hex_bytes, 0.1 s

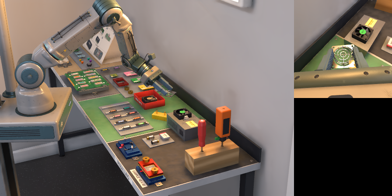R 64 813 1899, 72 57 -38, -46 0 -89, 45. Base. Camera 943, -1 41 91, 100 3 0

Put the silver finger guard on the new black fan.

84C85487C7467FA87EA4C800800800
